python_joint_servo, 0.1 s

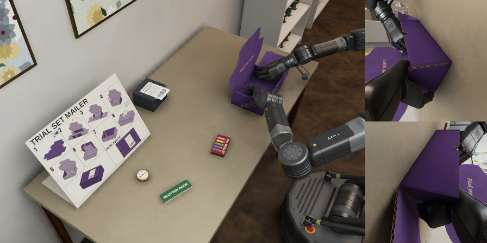R joints 56 43 -71 100 35 -29 -34, 584 -108 22, 78 -7 -62, 8 100 0, 0, tips 15 35 123, 21 47 125, 4 49 124, -13 47 122, -27 48 109. L joints 60 46 -73 105 46 -35 -37, 556 113 33, 71 6 -70, -6 100 3, 24, tips 15 -29 124, 21 -69 126, 4 -68 126, -13 -66 122, -28 -67 110. Torso joints 243. Base. Camera 170 1196 1089, 38 -57 -73, -83 -55 0
right.servo_j([0.978, 0.742, -1.237, 1.738, 0.615, -0.509, -0.599])
right.gripper.move(0.000)
right.move_thumb(0.015, 0.035, 0.123)
right.move_index(0.021, 0.047, 0.125)
right.move_middle(0.004, 0.049, 0.124)
right.move_ring(-0.013, 0.047, 0.122)
right.move_little(-0.027, 0.048, 0.109)
left.servo_j([1.048, 0.797, -1.270, 1.824, 0.803, -0.614, -0.649])
left.gripper.move(0.024)
left.move_thumb(0.015, -0.029, 0.124)
left.move_index(0.021, -0.069, 0.126)
left.move_middle(0.004, -0.068, 0.126)
left.move_ring(-0.013, -0.066, 0.122)
left.move_little(-0.028, -0.067, 0.110)
torso.move(0.243)
base.move(0.000, 0.000, 0.000)

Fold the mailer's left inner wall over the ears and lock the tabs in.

right.servo_j([0.968, 0.741, -1.236, 1.735, 0.602, -0.501, -0.598])
right.move_thumb(0.016, 0.058, 0.114)
right.move_index(0.019, 0.028, 0.115)
right.move_middle(0.004, 0.048, 0.123)
right.move_ring(-0.013, 0.046, 0.121)
right.move_little(-0.027, 0.047, 0.109)
left.servo_j([1.092, 0.819, -1.273, 1.844, 0.890, -0.599, -0.695])
left.gripper.move(0.046)
left.move_thumb(0.015, -0.017, 0.124)
left.move_index(0.021, -0.079, 0.125)
left.move_middle(0.004, -0.077, 0.126)
left.move_ring(-0.013, -0.076, 0.121)
left.move_little(-0.028, -0.078, 0.109)
